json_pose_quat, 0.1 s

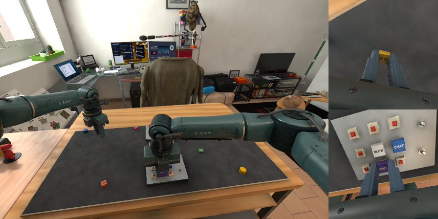R 405 19 49, 0 -1 -100, 17 -99 1, 18. L 593 326 51, 0 1 -100, -48 -88 -1, 18. Base. Camera 116 2 498, 85 3 -53, 3 -100 0
{"right": {"position": [0.405, 0.019, 0.049], "rotation": [0.003, 0.996, 0.084, 0.002], "gripper": 0.018}, "left": {"position": [0.593, 0.326, 0.051], "rotation": [0.004, -0.969, 0.247, 0.002], "gripper": 0.018}, "base": [0.000, 0.000, 0.000]}

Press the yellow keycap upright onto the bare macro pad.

{"right": {"position": [0.405, 0.019, 0.042], "rotation": [0.002, 0.996, 0.084, 0.000], "gripper": 0.000}, "left": {"position": [0.594, 0.326, 0.082], "rotation": [0.003, -0.969, 0.248, 0.004], "gripper": 0.000}}
